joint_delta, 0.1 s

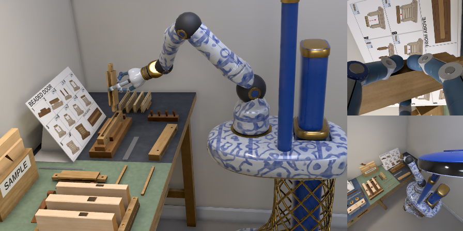R joints -16 37 -49 119 -42 -50 -91, 653 -177 202, 92 -5 -40, -26 67 -69, 31, tips 0 -11 146, 9 6 147, -42 24 147. Torso joints 562. Base. Camera 40 1560 908, 19 -88 -43, -98 -17 -8

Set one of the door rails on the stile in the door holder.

R511532486498502427414485t500503498i491503497m514491498
